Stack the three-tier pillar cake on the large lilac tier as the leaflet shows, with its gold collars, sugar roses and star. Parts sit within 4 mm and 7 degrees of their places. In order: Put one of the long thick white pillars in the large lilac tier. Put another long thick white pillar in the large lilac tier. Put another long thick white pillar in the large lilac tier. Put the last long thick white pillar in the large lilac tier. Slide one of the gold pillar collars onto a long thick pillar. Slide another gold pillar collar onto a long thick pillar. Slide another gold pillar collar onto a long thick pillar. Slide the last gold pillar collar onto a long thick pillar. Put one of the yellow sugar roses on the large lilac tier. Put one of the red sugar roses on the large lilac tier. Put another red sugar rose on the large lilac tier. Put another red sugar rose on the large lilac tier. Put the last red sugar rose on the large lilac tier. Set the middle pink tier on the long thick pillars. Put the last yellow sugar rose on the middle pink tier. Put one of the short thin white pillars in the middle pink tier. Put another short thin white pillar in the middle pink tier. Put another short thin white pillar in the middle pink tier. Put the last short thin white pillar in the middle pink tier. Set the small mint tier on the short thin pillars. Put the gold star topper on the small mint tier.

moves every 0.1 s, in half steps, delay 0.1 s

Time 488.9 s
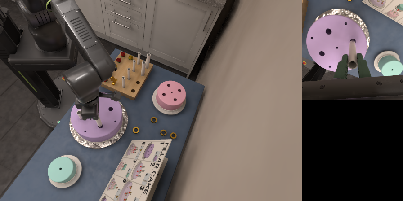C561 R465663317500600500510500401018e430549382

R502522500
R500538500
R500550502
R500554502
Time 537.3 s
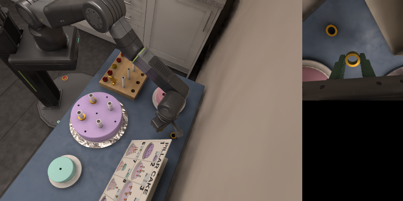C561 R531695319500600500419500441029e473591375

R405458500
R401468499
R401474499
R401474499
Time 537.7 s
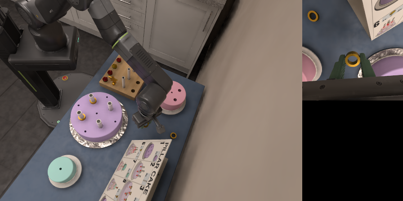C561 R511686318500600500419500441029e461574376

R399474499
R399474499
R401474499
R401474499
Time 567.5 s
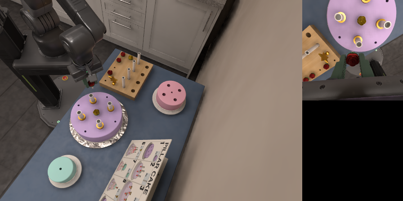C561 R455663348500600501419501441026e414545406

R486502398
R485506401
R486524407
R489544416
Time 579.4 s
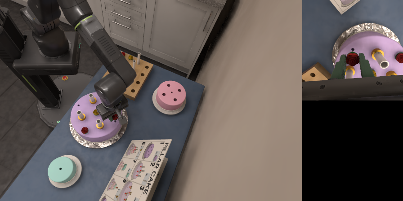C561 R481682323500600500419500441026e441564382

R499508502
R500516500
R500522500
R498526500
R499528502
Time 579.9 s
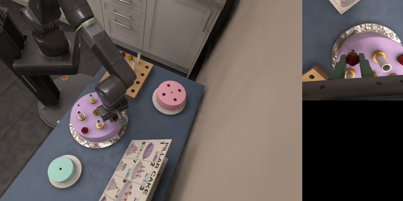C561 R481686323500600500419500441026e442566381

R499524502
R499520502
R499518502
hold
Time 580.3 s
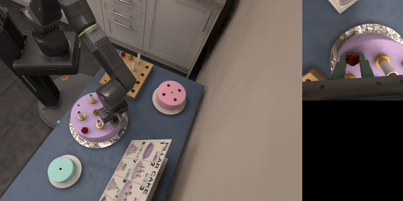C561 R481692323500600500419500441026e444568379

hold
R498500500
hold
R498500500500500500514
hold
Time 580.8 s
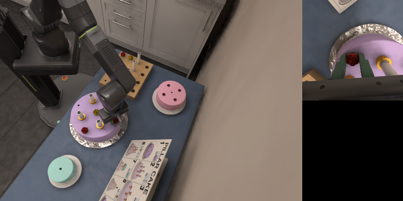C561 R481693323500600500419500441026e445569378

hold
R499498502
hold
hold
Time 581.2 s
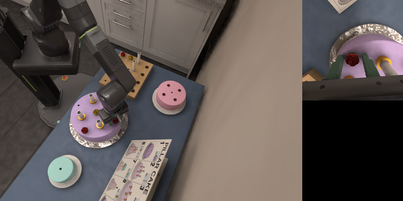C561 R481693323500600500419500441040e445569378

hold
R498482500
R499460502
R498430511
R498412525
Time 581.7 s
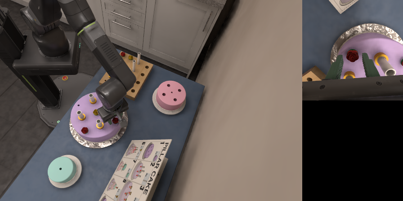C561 R481687324500600500419500441040e443567380

R495424557
R494454588
R494488604
R493512609
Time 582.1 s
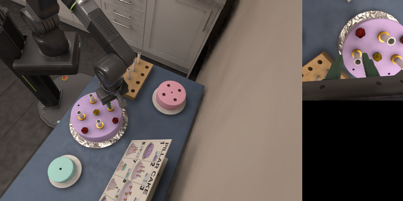C561 R480674338500600500419500441040e435557391

R493522611
R493524611
R491524611
R491524611
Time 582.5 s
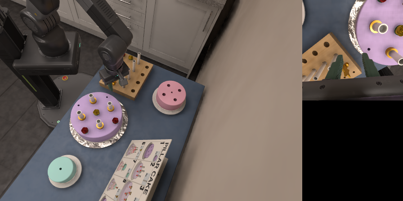C561 R479679362500600500419499441040e433552403

R493524611
R493524609
R493524609
R493524611
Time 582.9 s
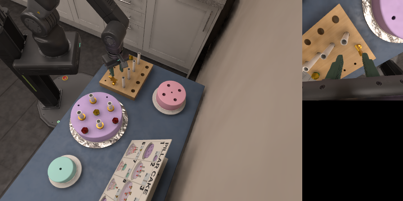C561 R477685386499600499419499441040e433550414

R493524611
R493524609
R492528605
R494532596
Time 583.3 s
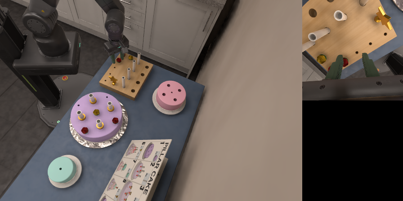C561 R476690410500600499419499441040e435550425

R496534563
R499534529
R500520508
R500506502
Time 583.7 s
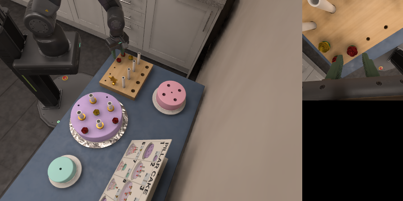C561 R475697421500600500419499441040e441553433

hold
hold
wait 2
R500500498
hold
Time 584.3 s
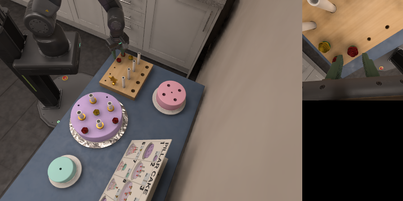C561 R475698421500600500419500441040e442554433

hold
hold
R498508500
R500520498
R500532498
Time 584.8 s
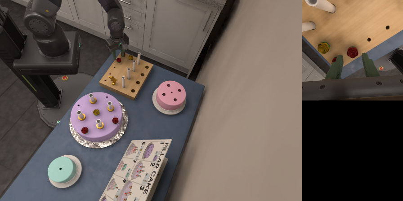C561 R475699421500600500419500441040e443554433

R500536500
R498530500
R498522500
hold
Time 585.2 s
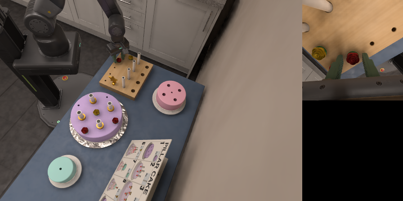C561 R476706421500600500419500441040e450559434

hold
hold
R498500500500500500482
hold
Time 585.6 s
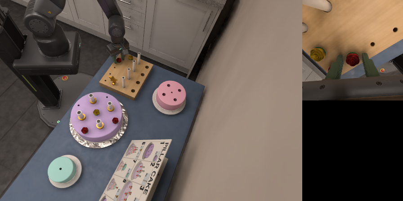C561 R476707421500600500419500441040e452560434

hold
hold
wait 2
R498498499500500498494
hold
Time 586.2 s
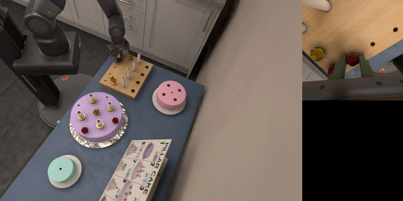C561 R476707421500600500419500441026e452560435

R498498500500500500500
hold
hold
R500484500
R500466500
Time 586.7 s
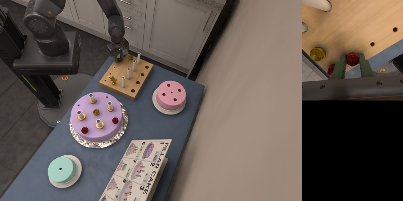C561 R476707421500600500419500441026e452560435

R498438500
R497418495
R486418475
R474434451
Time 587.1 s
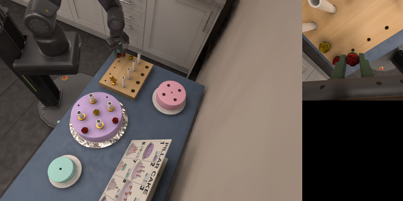C561 R475695421500600500419500441026e438552433

R464460426
R459482411
R455494406
R453496406
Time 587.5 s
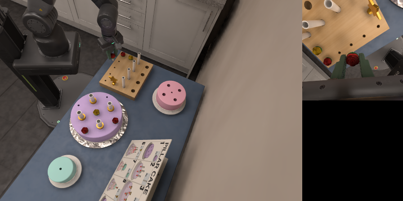C561 R468685406500600501419501441026e425546425

R453494406
R455494406
R455494406
R455494406
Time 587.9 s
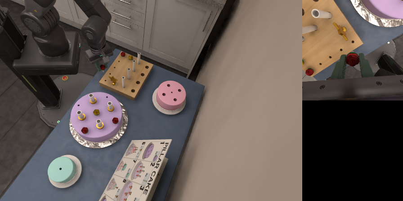C561 R459683386501600501419501441026e421546416

R453494406
R453496404
R455494404
R455494406
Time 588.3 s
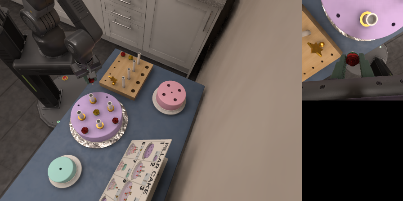C561 R449682365501600501419501441026e419546406

R456494410
R460498417
R472506443
R485512471
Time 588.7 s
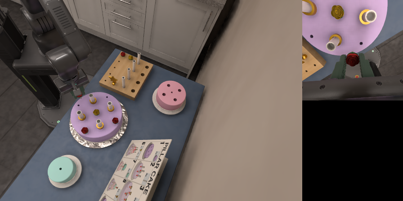C561 R439681345501600501419501441026e417548396

R495508489
hold
hold
R499500502
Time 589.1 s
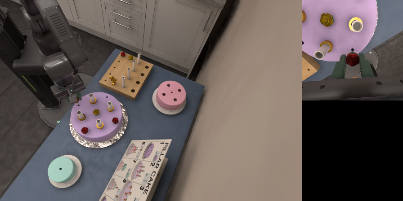C561 R437683341500600500419500441026e417550393

hold
hold
hold
R501500504
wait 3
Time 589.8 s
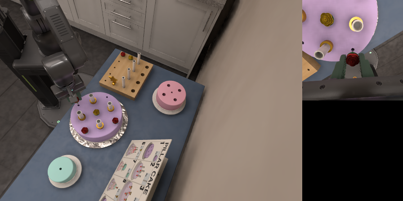C561 R437683341500600500419500441026e417550393

R500506502
R499516502
R499522502
R500526500
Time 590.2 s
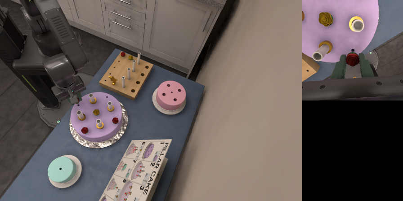C561 R437685341500600500419500441026e418550392

R500528502
R500526502
R499522502
R499516502
